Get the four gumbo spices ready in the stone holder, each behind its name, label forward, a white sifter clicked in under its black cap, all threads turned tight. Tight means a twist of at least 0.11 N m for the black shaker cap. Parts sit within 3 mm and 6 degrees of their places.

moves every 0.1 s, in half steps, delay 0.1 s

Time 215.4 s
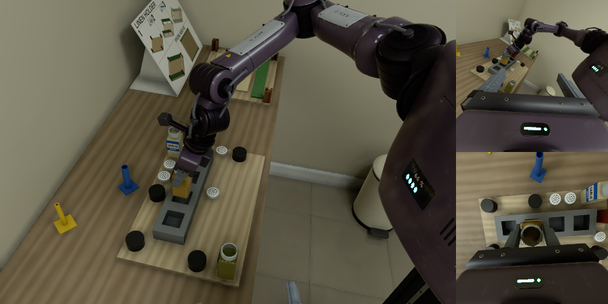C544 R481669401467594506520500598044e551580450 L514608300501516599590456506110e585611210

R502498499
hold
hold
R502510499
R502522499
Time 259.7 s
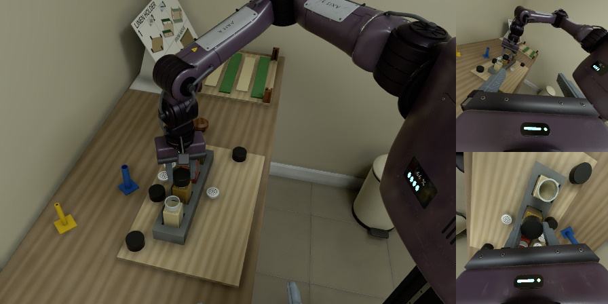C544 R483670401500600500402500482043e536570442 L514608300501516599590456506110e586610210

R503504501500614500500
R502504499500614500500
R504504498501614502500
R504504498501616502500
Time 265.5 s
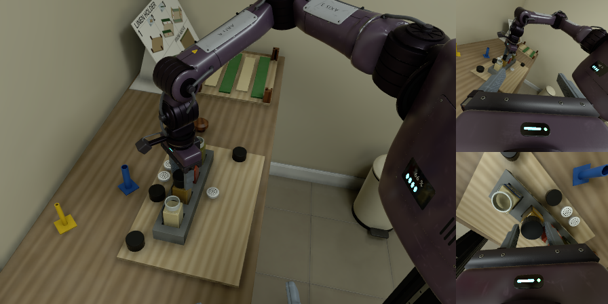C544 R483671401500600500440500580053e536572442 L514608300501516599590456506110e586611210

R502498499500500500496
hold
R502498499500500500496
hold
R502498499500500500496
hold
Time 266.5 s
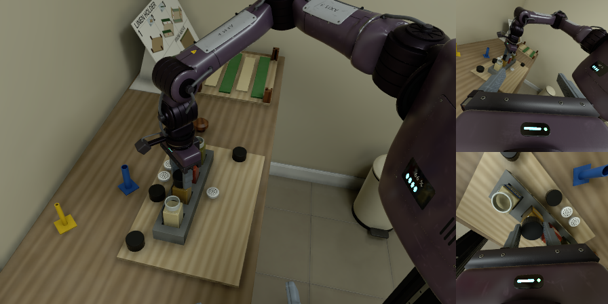C544 R483671400501600500440500580045e536572442 L514608300501516599590456506110e586611210

hold
R502498499500500500496
hold
R502498499500500500496
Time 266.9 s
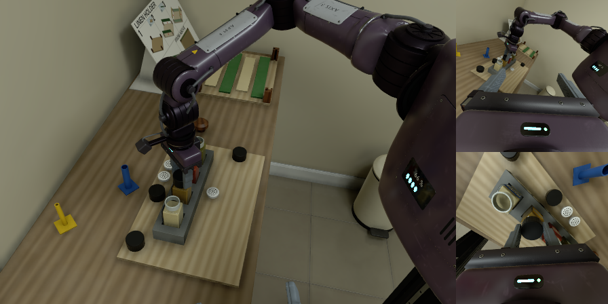C544 R483671400500600500440500580043e536572442 L514608300501516599590456506110e586611210

hold
R502498499501500502505
R502498499501526502500
R503498501500572500500
R503500501500602500500
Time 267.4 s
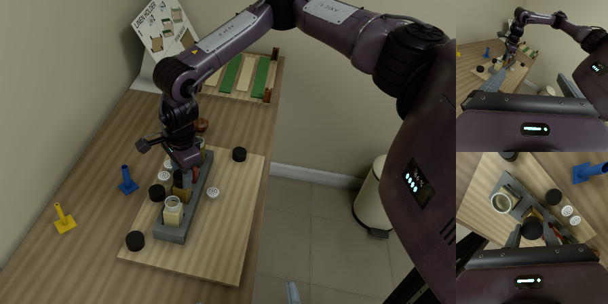C544 R483671400500600500447500585043e536572442 L514608300501516599590456506110e586611210

R502500499501612502500
R502500499501614502500
R503500501500614500500e497504497
R503500501500612500500
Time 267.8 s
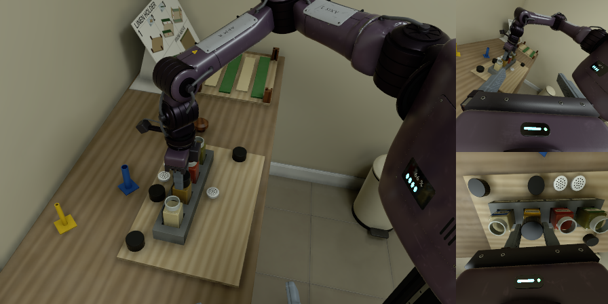C544 R483671400500600500525500597043e537575443 L514608300501516599590456506110e586611210

R502500499502612499500
R502500499502614499500
R503500501500614500500
R503500501500614500500e497504497
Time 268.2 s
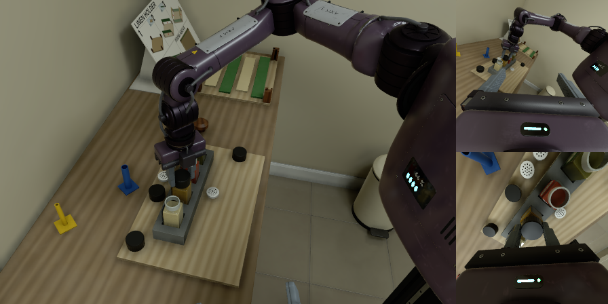C544 R483671400500600500590500544043e537576443 L514608300501516599590456506110e586611210

R502500499500614500500
R502500499502614499500
R502500499500614500500
R503500501500614500500
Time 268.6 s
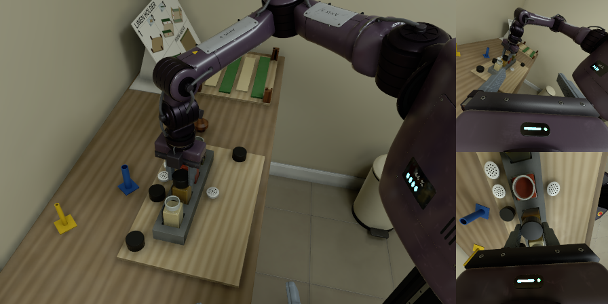C544 R483671400500600500592500460043e538577443 L514608300501516599590456506110e586611210

R503500501500614500500e497502497
R502500499500614500500
R502500499500612500500
R502500499500600500500
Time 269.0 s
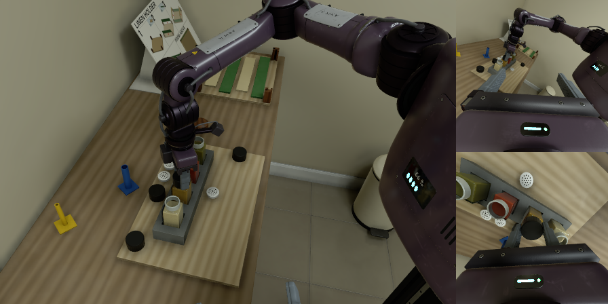C544 R483671401500600500529500404043e538578443 L514608300501516599590456506110e586611210

R502500499500578500500
R502500499500550500500
R502500499498524501505
hold
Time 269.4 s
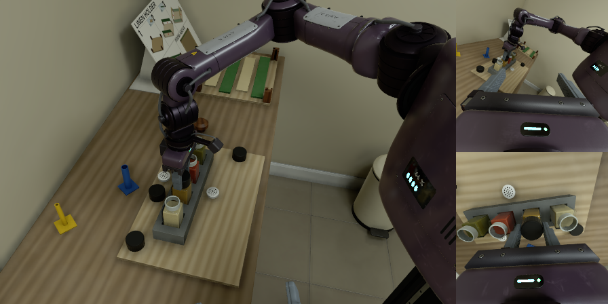C544 R483672401500600501472501404044e538580443 L514608300501516599590456506110e586611210

hold
hold
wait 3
R504500498500502500510
hold
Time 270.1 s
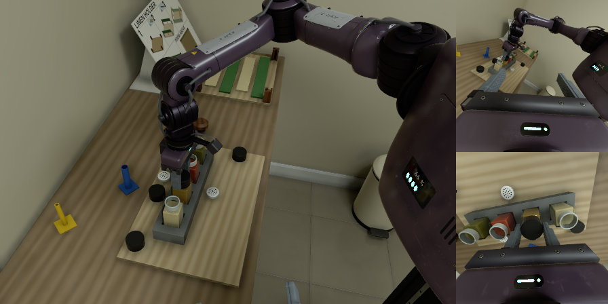C544 R483672401500600500470500405043e539580443 L514608300501516599590456506110e586611210

hold
hold
R504484500500484500500
R508462503500456500500
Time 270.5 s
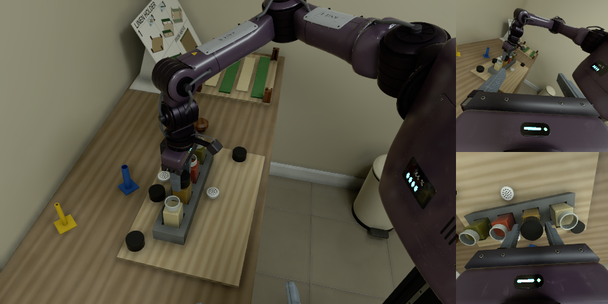C544 R483672401500600500471500404053e539580443 L514608300501516599590456506110e586611210

R516452506500430500500
R524458509500412500500
R532472514500402500500e522480516
R538486518500400500500
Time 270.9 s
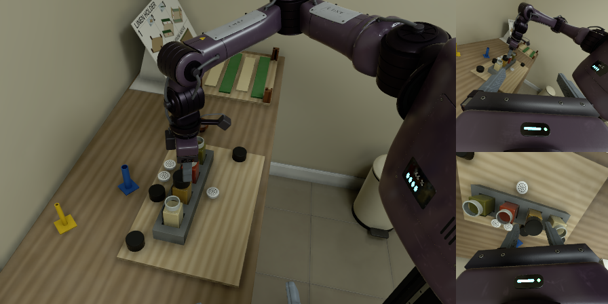C544 R487663402500600500527500404053e542577446 L514608300501516599590456506110e586611210

R541498519500400500500
R543510518500400500500
R540520517500400500500
R536526517500400500500
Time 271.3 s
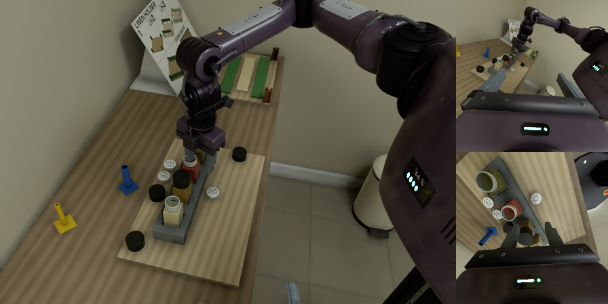C544 R495663406500600500586500449053e550574450 L514608300501516599590456506110e586611210

R531532515500400500500
R527536512500400500500
R522538510500400500500
R514540507501400502500
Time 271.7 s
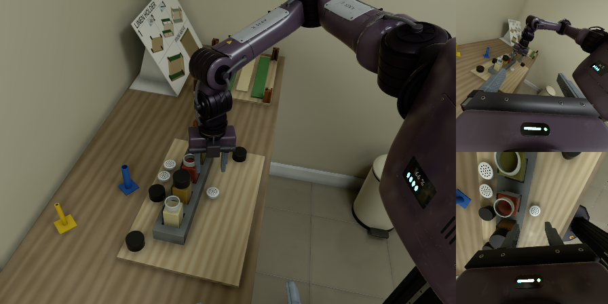C544 R501671410500600500598500522053e554574452 L514608300501516599590456506110e586611210

R511544504501400502500
R508546503500400500500e484506494
R505544502500412500500
R501540502501430502500
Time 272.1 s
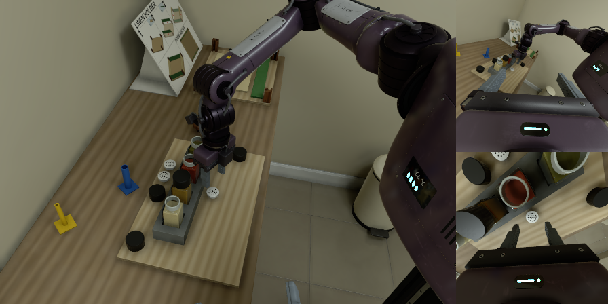C544 R503681411501600500556500583053e554576452 L514608300501516599590456506110e585611210

R504532500500454500500
R504516498500478500500
R502504499
R502500499
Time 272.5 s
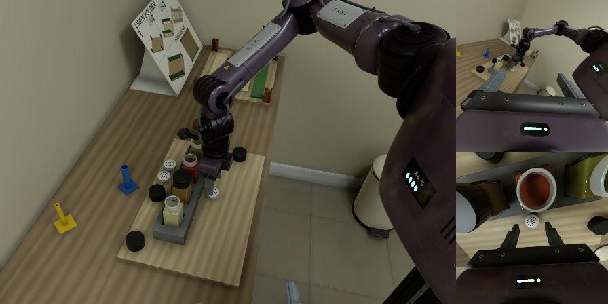C544 R503687411500600500530500595053e551578451 L514608300501516599590456506110e585611210

hold
hold
R502516499498498501500
R502534499
R502536499
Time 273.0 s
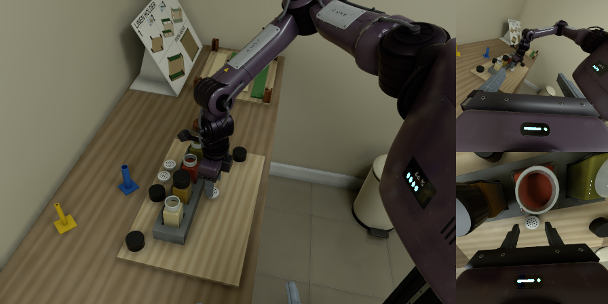C544 R503690411500600500530500596053e551578450 L514608300501516599590456506110e586611210

R503528501
R503514501
R502504499
hold
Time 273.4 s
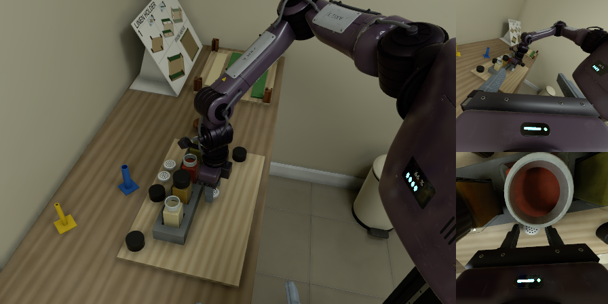C544 R503695411500600499530500596053e549580449 L514608300501516599590456506110e585611210

R502500499
hold
R502498499
R502498499501500502460
R502498499501500502460
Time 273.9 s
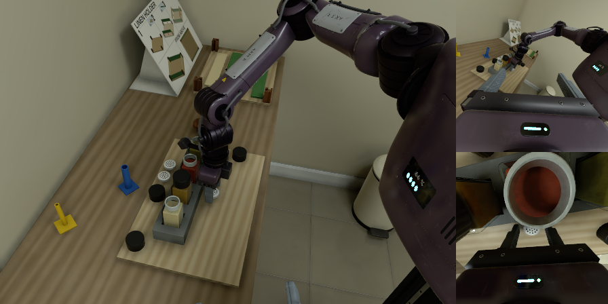C544 R503696411500600499530500596053e549580449 L514608300501516599590456506110e586611210

R502498499500500500460
hold
hold
R502498499500500500461
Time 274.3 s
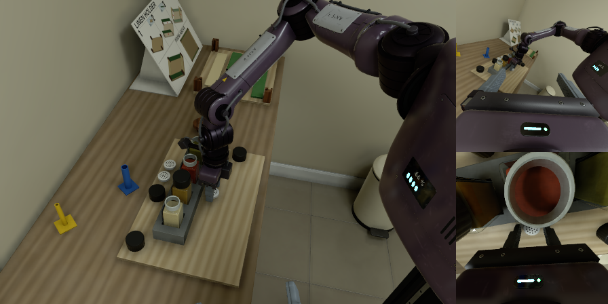C544 R503695411500600500530500596039e549580449 L514608300501516599590456506110e586611210

hold
hold
R501494497
R500468491500496500500
R499440483500488500500
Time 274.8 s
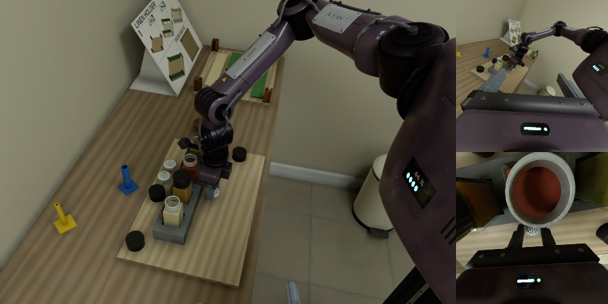C544 R503695411500600500530500596033e549580449 L514608300501516599590456506110e585611210

R496430465502478499500
R491430445502472499500
R485434435500468500500
R479438433500468500500e455490476
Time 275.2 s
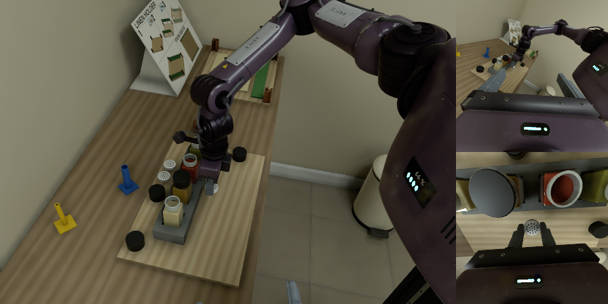C544 R501681403500600500515500599033e549578449 L514608300501516599590456506110e586611210

R471440434500468500500
R459444437500468500500
R446454447500468500500
R435466456500470500500e437480451
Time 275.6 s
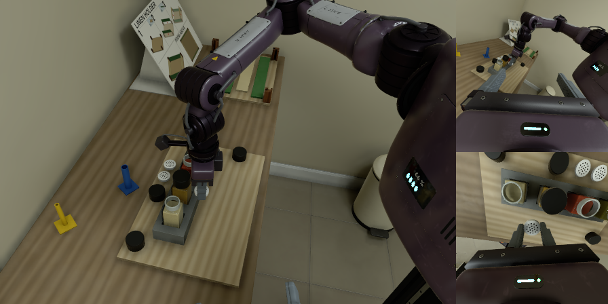C544 R495668389500600500490500600033e539576443 L514608300501516599590456506110e585611210

R435480472500476500500e444480452
R445492485500484500500e459486461
R472500495e477488477
R489500500e488488488
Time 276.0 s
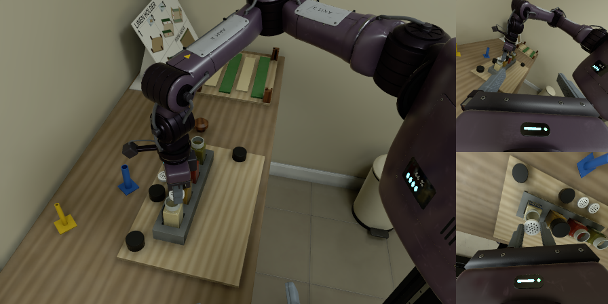C544 R481664382501600500472500596033e528572434 L513608300501516599590456506110e586611210

R501500502501500502500
hold
hold
hold
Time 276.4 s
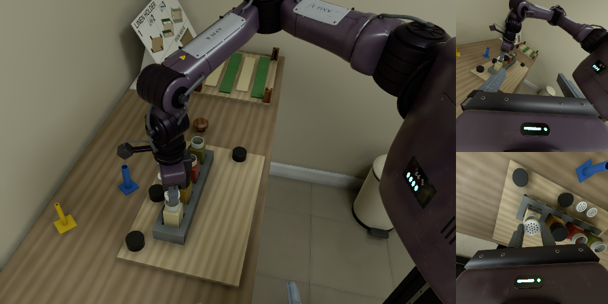C544 R479664382500600500472500596033e527570433 L514608300501516599590456506110e586611210

R500512500
R500524500
R502524499
R503518501
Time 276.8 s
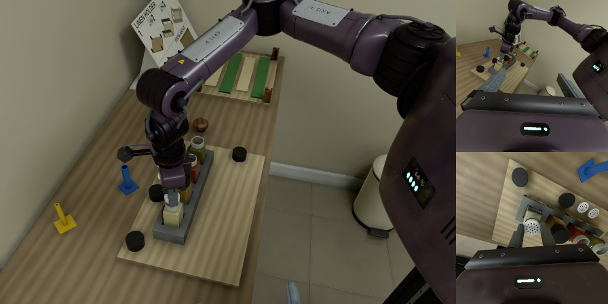C544 R479667382500600500471500596033e526572433 L514608300501516599590456506110e586611210

R503516501
R502516499
R503518501
R503514501
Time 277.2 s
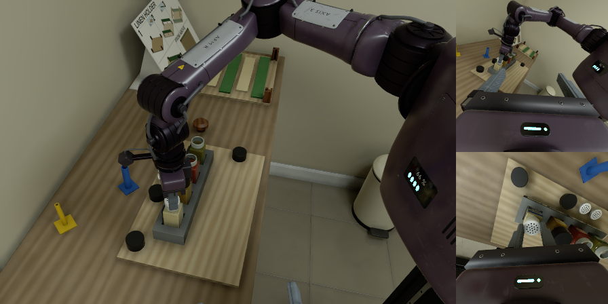C544 R479669382499600500472499596033e526573432 L514608300501516599590457506110e586610210

R503500501
R503488501
R503484501
R504486498
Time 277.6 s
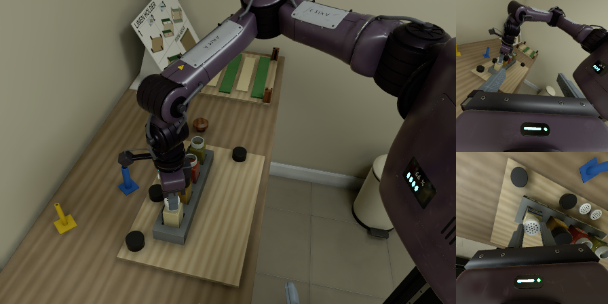C544 R479669382500600500472500596033e526573432 L513608300501516599590456506110e585611211

hold
hold
hold
hold
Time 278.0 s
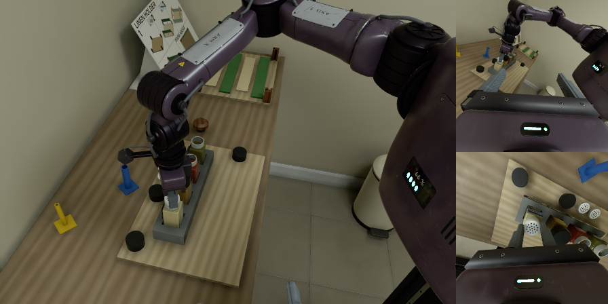C544 R479667382499600500472500596033e526572433 L514608300501516599590456506110e586611210

R503506501
R503512501
R503508501
R502500499
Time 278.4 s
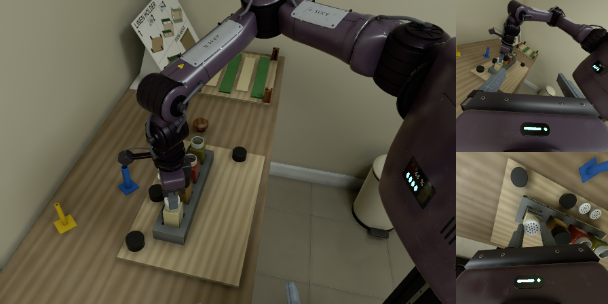C544 R479669382500600500472500596033e526573432 L514608300501516599590456506110e586611210

hold
hold
R502500499500500500521
hold
hold
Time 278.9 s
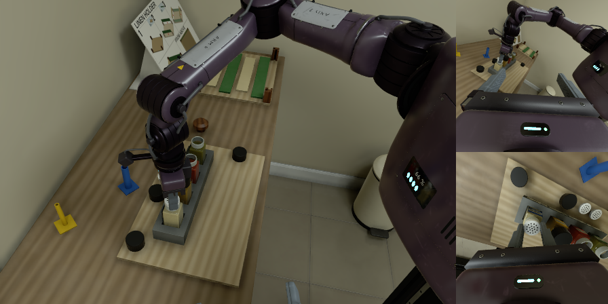C544 R479669382500600500472500596034e526573432 L514608300501516599590456506110e586611210

hold
hold
hold
R489500494500490500500
R462504484500474500500
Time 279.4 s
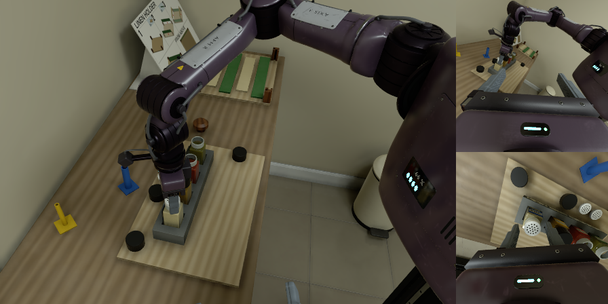C544 R479669382500600500472500596054e526573432 L514608300501516599590456506110e586611210

R442514473500458500500
R436528469500446500500
R441542469500440500500
R449554468500436500500
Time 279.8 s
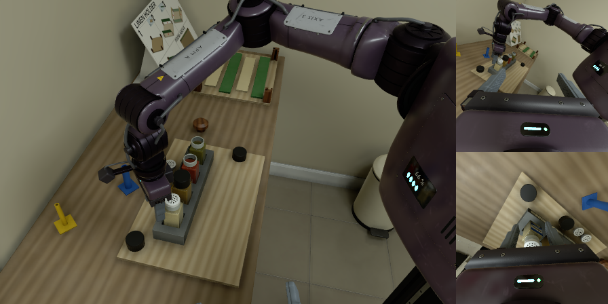C544 R468673377500600500445500584054e518574422 L514608300501516599590456506110e586611210

R461556471499444503500
R472548475499458503500
R484532483501474502500
R494516492501488502500
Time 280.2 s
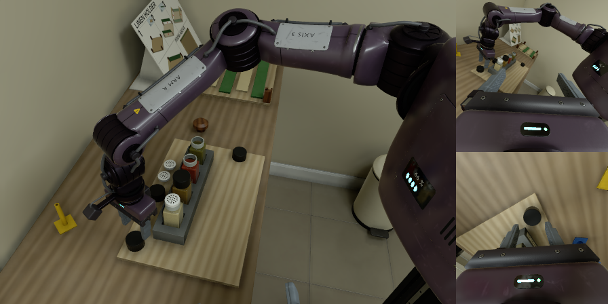C544 R458685371500600500416500555054e512579408 L514608300501516599590456506110e586611210

hold
hold
R503498501
hold
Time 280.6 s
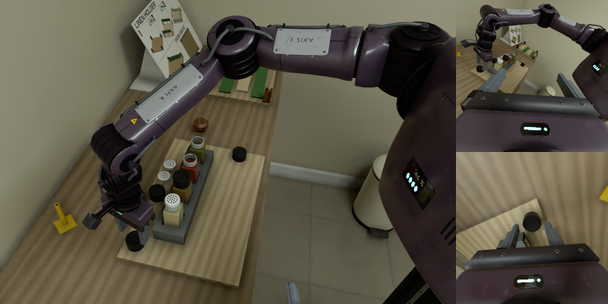C544 R457687369500600501413500550054e511580405 L514608300501516599590456506110e586611210

hold
R503516501
R503534501
R504536500
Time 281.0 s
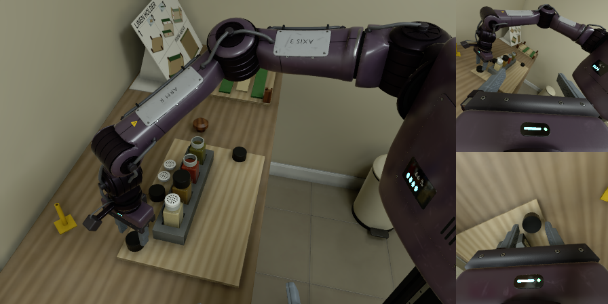C544 R457690369500600501413500550054e511581405 L514608300501516599590456506110e586611210

R503526501
R503514501
R503506501
hold
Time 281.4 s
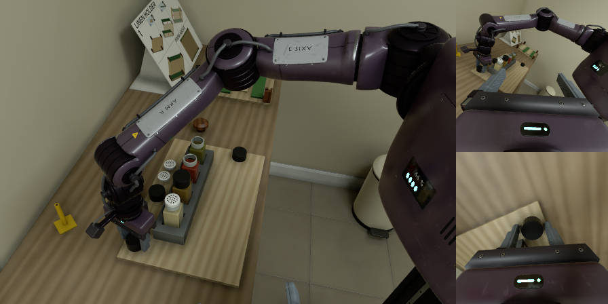C544 R457695369500600500413500550054e511585402 L514608300501516599590456506110e586611210

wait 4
R503498503
hold
R503498503
hold
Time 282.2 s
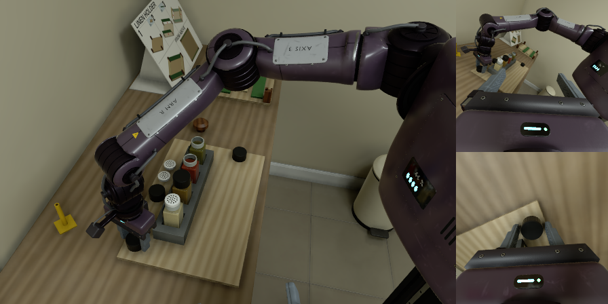C544 R457695370500600500414499550054e511585402 L514608300501516599590456506110e586611210

hold
R503498501499500498496
hold
R503498501500500500496
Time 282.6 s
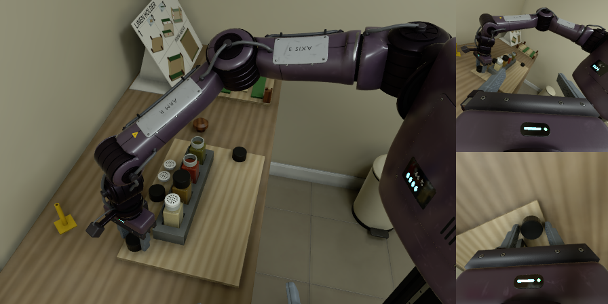C544 R457695370500600500414500550054e511585402 L514608300501516599590456506110e586611210

hold
hold
R503498501498500501496
hold
